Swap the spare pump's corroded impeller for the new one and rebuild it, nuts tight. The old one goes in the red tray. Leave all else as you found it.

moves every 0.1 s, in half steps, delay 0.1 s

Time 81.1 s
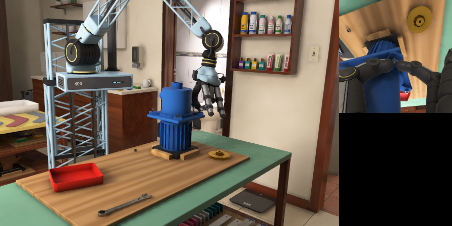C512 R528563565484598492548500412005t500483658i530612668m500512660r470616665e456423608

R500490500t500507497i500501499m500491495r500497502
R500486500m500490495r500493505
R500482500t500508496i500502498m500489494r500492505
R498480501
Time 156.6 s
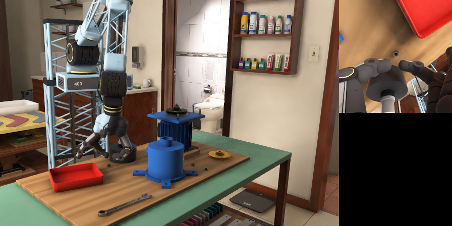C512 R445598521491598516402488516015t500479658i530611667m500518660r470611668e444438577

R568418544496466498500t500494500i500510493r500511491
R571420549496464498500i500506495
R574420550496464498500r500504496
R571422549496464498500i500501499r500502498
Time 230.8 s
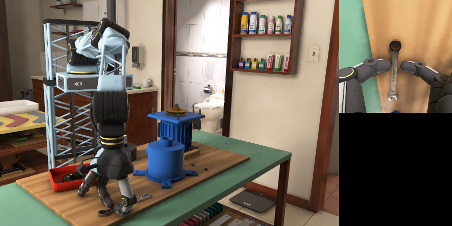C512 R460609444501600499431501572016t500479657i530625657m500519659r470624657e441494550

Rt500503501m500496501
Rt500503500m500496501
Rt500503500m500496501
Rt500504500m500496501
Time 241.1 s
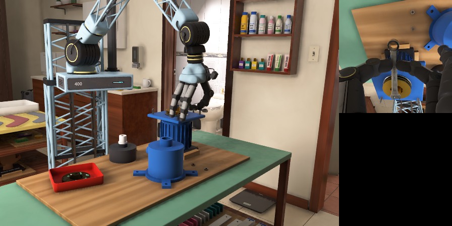C512 R522558542508599508419511442004t500483659i530595677m500511660r470595676e455422608

R477498482500520500500
hold
R492500493498502501500
R494500492
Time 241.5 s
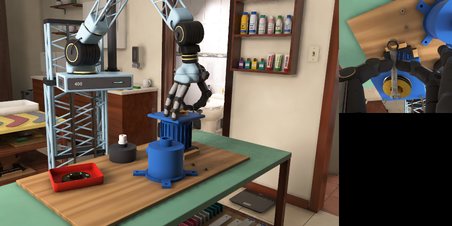C512 R518558539509599507412511455004t500482659i530595677m500510660r470595676e454421608

hold
R496498495500496500500
R508500501500482500500
R522500509500470500500
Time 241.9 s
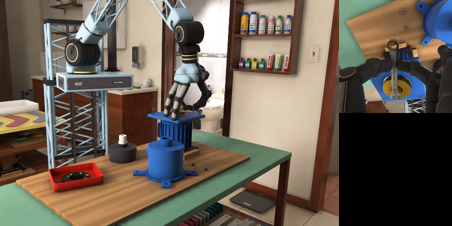C512 R518558539509599507412511454004t500482659i530595677m500510660r470595676e454421608

R524500505500476500500
R519498498500488500500
R509498496
hold
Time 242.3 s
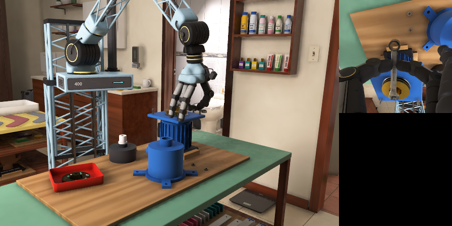C512 R522558540508599508419511442004t500483659i530595677m500511660r470595676e455422607

hold
hold
R504500495
R511498492
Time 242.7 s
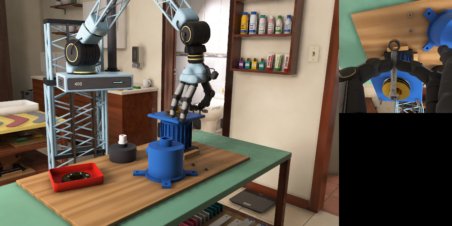C512 R523558540508599508419511442004t500483659i530595677m500511660r470595676e456423607

R522488489
R534478492
R556484518498500504500
R577498547495500506500
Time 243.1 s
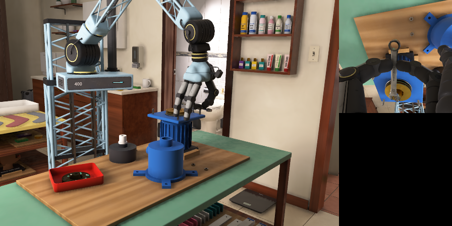C512 R527556538508599508419511442004t500483659i530595677m500511660r470595676e458425606

R588512562494500509500
R581520559493500508500
R567532547493500508500
R558542541495500506500
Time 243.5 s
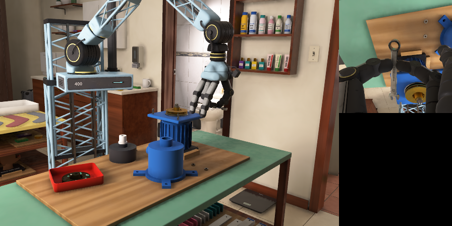C512 R543558548502600504419504442004t500483659i530595677m500511660r470595676e468430614

R548556531495500506500
R538568524495500506500
R524580515495500506500
R516590508493500508500
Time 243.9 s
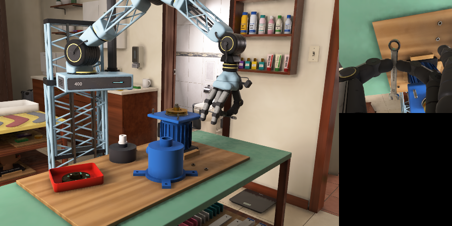C512 R554569555497600500419498442004t500483659i530595677m500511660r470595676e479440618

R506600501493500508500
R502604499495500506500
R498598497495500506500
R499588496495500504500
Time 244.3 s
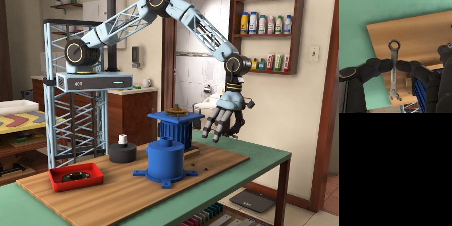C512 R556589555491600496419491442004t500483659i530595677m500511660r470595676e488454619

R500570497497500502500
R499554498497500502500
R499536498
R500522500
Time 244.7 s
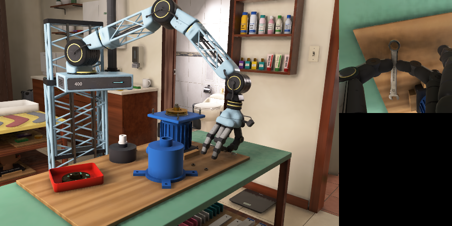C512 R556605555488599494420487442004t500483659i530595677m500511660r470595676e493465618

R499510498
Rt500506497m500493496
Ri500502499m500493496r500501499
hold
